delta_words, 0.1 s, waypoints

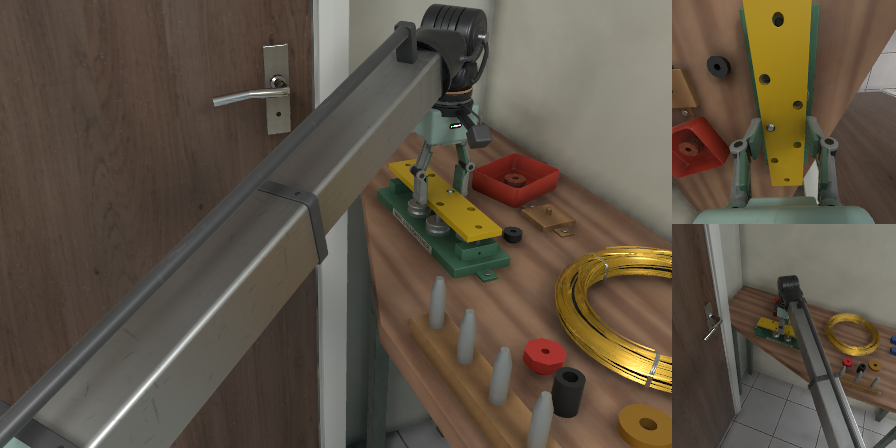R 153 453 890, 0 100 0, -93 0 -36, 53. Base. Camera 519, 0 50 87, 100 0 0

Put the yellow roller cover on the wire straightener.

R left 1 down 8 away 1 cw 1 close 10 B500500500
